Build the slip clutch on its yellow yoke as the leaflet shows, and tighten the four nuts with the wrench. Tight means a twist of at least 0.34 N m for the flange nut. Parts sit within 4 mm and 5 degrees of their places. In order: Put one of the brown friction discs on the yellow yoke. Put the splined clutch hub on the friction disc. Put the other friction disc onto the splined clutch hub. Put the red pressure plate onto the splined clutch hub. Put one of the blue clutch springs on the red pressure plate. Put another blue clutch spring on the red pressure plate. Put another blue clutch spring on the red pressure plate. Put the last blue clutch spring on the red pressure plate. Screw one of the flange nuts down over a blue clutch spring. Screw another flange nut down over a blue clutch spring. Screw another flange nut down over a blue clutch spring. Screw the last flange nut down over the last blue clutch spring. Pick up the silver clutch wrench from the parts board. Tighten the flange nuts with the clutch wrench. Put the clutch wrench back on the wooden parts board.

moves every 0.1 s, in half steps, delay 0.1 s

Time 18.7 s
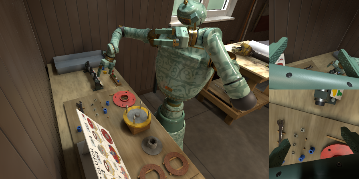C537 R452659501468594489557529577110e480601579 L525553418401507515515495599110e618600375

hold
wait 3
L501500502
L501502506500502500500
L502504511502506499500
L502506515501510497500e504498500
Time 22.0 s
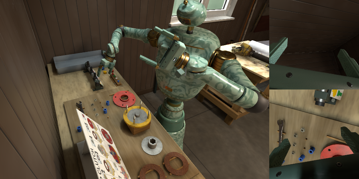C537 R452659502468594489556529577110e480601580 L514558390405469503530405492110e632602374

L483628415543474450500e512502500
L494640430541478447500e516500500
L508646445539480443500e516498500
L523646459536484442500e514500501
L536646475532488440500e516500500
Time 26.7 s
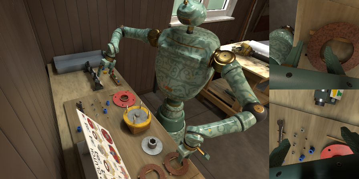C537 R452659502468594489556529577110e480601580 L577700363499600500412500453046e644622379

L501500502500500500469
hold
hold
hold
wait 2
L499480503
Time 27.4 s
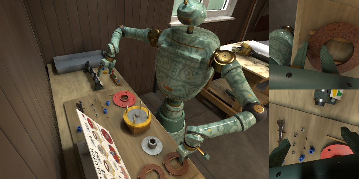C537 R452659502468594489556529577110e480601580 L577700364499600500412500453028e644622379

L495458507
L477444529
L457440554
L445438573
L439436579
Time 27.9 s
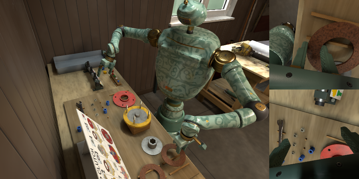C537 R452659502468594489556529577110e480601580 L569686374499600500412499453028e640618377

L440436581
L438436582
L440436581
L438436582
L438440582
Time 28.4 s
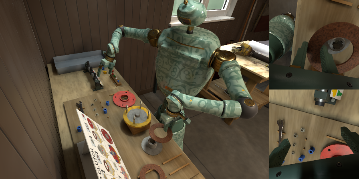C537 R452659502468594489556529577110e480601580 L552669396500600500412500453028e622611376

L438444584
L434456586
L432468590
L433488592501500502500
L435502588
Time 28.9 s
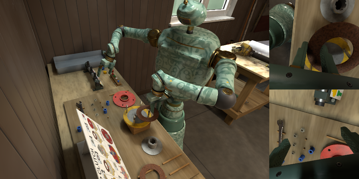C537 R452659502468594489556529577110e480601580 L535659419500600500412500453028e597604382

L448506569
L465504548
L483502523
L495502507
L500500500
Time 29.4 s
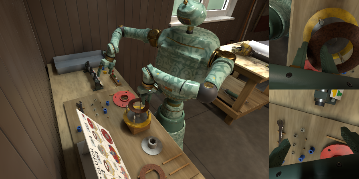C537 R452659502468594489556529577110e480601580 L526661431500600501412500453028e586604389

hold
hold
hold
L499506498513500506500
L496514498524500514500
L497526495530500515500
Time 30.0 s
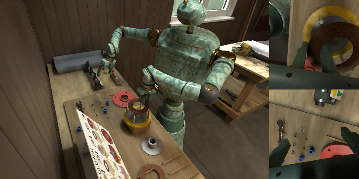C537 R452659502468594489556529577110e480601580 L526662430495599510412500453028e590609387

L499532498527500515500
L500536500519498512500
L501536502510498506500
L503538501504500502500
L502538499497500499500
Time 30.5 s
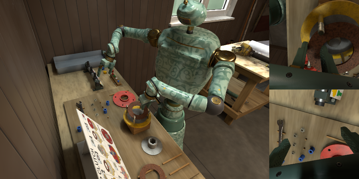C537 R452659502468594489556529577110e480601580 L525672430487596524412500453028e598621386

L500532500488500495500
L500526500481500490500e468500516
L500522500474500487500e461492520
L501520502473500485500
L500516500478500490500
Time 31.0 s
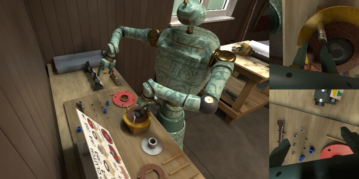C537 R452659502468594489556529577110e480601580 L525680430496600507412500452028e590621390

L502514499484500493500
L502508499
hold
hold
L500500500500500500512
hold
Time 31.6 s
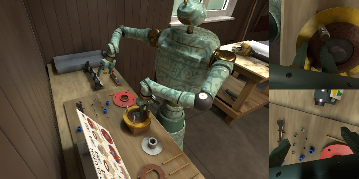C537 R452659502468594489556529577110e480601580 L525682430500600500412500452028e587620392

hold
hold
L501490502
L501472502
L505458488499512503500
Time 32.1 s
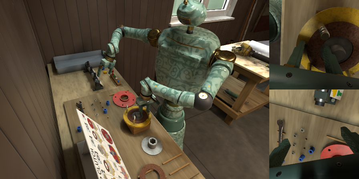C537 R452659502468594489556529577110e480601580 L525679430499600500412500453040e587618391

L512452468497534506500
L519462445492558509500
L525484428487578514500
L528502417483590514535
L531514413480594514500
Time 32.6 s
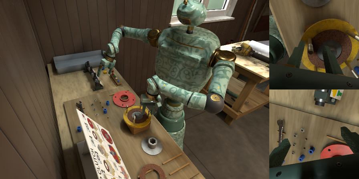C537 R452659502468594489556529577110e480601580 L530672415488599495401488508052e601618383

L531524413476592511500
L531536413474592510500
L529542419471588510500
L526544425470580508500
L521536440475562505500
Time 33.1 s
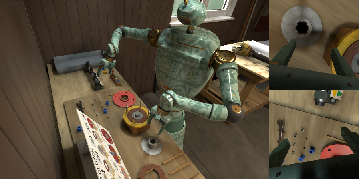C537 R452659502468594489556529577110e480601580 L538682392471595487439492579075e624626380

L516526459481544504500
L509514476488526503500
L503506489
hold
L499500503500500500500
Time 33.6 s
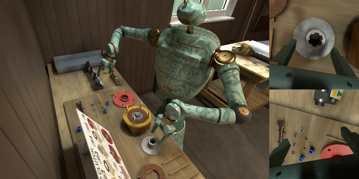C537 R452659502468594489556529577110e480601580 L540685386467593485458499591075e630627380

L501498502
L497506499
L490520499
L486532499
L486534496500502500500
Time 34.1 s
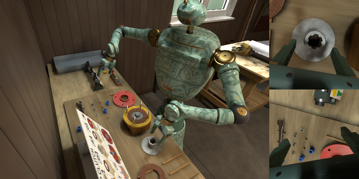C537 R452659502468594489556529577110e480601580 L538689386467593485458499591075e628629381

L488530495
L491530496
L491528496
L491526496
L494520497
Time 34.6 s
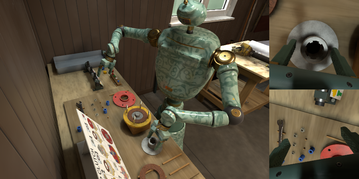C537 R452659502468594489556529577110e480601580 L535698384467593486459499591075e625633383

hold
hold
hold
L500498500500500500460
L500500500500500500460
L500500500500500500460
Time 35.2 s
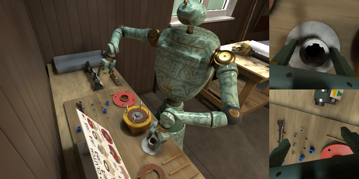C537 R452659502468594489556529577110e480601580 L535699384467593486459499591060e624633384

L501500502500500500479
hold
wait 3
L499478503
L498454504
L490418510
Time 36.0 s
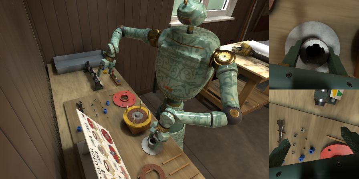C537 R452659501468594489556529577110e480601580 L535697384467593486459499591052e624632383

L486390524
L481376532
R501500502 L478376534
L475378540
L470386552
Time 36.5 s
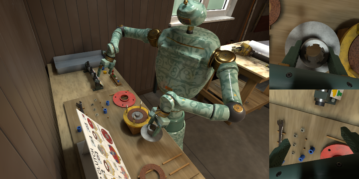C537 R452659502468594489556529577110e480601580 L531670391467593486459499591052e618619378

L458416575
L447450593
L441482603
L447504600e413508541
L459510581
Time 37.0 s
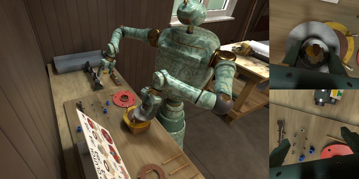C537 R452659502468594489557528577110e480601580 L518657414467593486459500591052e596613385

L472504555
L485496527
hold
L503494501
hold
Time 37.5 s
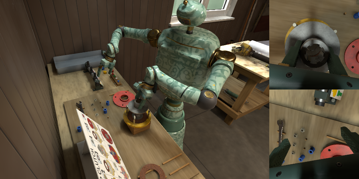C537 R452659502468594489556529577110e480601580 L513659424467593486459499591052e589614388

hold
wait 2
L503492501
hold
hold
L501494502
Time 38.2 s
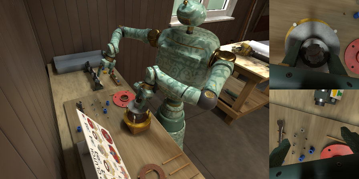C537 R452659502468594489556529577110e480601580 L513659424467593486459499591052e590614388

hold
L501504502
L503520501500498500500
L503534501
L503540501
L501540502
